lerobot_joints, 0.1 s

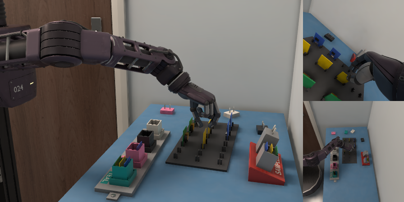R joints 102 9 -115 71 63 -56 80, 659 20 73, 14 0 -99, 99 -3 14, 13, tips 13 26 105, 20 52 105, 5 52 105, -8 33 55, -18 33 50. Torso joints 499. Base. Camera 772 -839 400, -28 91 -29, 96 29 -2
{"j1.pos": 102.1, "j2.pos": 8.8, "j3.pos": -114.9, "j4.pos": 70.8, "j5.pos": 62.6, "j6.pos": -55.7, "j7.pos": 79.8, "grip.pos": 17, "thumb_x.pos": 12.8, "thumb_y.pos": 26.2, "thumb_z.pos": 104.7, "index_x.pos": 19.9, "index_y.pos": 52.5, "index_z.pos": 105.3, "middle_x.pos": 5.5, "middle_y.pos": 52.2, "middle_z.pos": 105.0, "ring_x.pos": -8.4, "ring_y.pos": 33.5, "ring_z.pos": 54.9, "little_x.pos": -17.9, "little_y.pos": 32.5, "little_z.pos": 50.0, "t1.pos": 499.3, "forward.pos": 0.0, "left.pos": 0.0, "turn_left.pos": 0.0}

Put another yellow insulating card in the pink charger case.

{"j1.pos": 101.2, "j2.pos": 8.7, "j3.pos": -115.2, "j4.pos": 70.8, "j5.pos": 61.5, "j6.pos": -55.3, "j7.pos": 80.7, "grip.pos": 16, "thumb_x.pos": 12.9, "thumb_y.pos": 26.6, "thumb_z.pos": 104.5, "index_x.pos": 19.9, "index_y.pos": 52.5, "index_z.pos": 105.3, "middle_x.pos": 5.5, "middle_y.pos": 52.4, "middle_z.pos": 105.7, "ring_x.pos": -8.4, "ring_y.pos": 33.5, "ring_z.pos": 54.7, "little_x.pos": -17.3, "little_y.pos": 32.5, "little_z.pos": 49.5, "t1.pos": 499.2, "forward.pos": 0.1, "left.pos": 0.0, "turn_left.pos": 0.0}
